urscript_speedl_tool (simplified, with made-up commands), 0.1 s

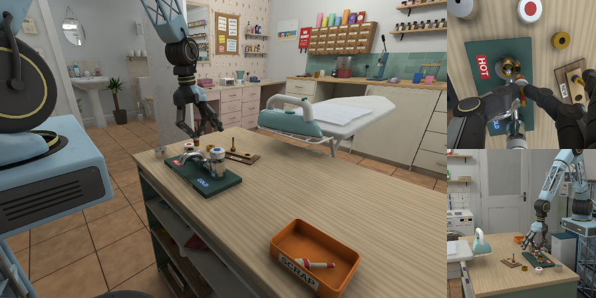R -110 255 749, 8 100 5, 85 -10 52, 3, tips 0 -14 176, 30 98 176, 0 12 178, -30 96 176. Camera 386, 0 40 92, 100 1 0

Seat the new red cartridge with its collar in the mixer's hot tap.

speedl(in_tool([0.030, -0.051, 0.000, -0.01, 0.02, -0.31]), a=5)
rq_move(255)
set_thumb([0.000, 0.000, 0.000])
set_index([0.000, 0.000, 0.000])
set_middle([0.000, 0.000, 0.000])
set_ring([0.000, 0.000, 0.000])
